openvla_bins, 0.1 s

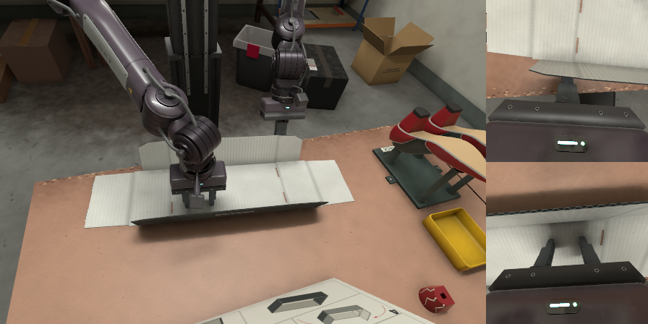R -103 92 617, -11 63 77, -98 7 -19, 45. L 101 -56 730, -4 87 49, -98 7 -19, 0. Base. Camera 559, 11 -63 -77

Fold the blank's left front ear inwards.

128 128 128 128 128 128 105 139 134 131 130 128 128 0 128 128 128
